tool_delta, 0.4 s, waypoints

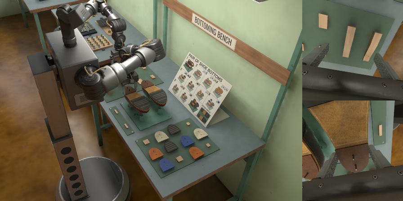R -135 1178 1447, 0 100 0, -86 0 -51, 73. L -206 1123 1665, 0 100 0, -87 0 -49, 108. Base. Camera 1315, 0 66 75, 100 0 0

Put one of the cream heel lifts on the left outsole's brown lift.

R500500495500500500510 L500500500
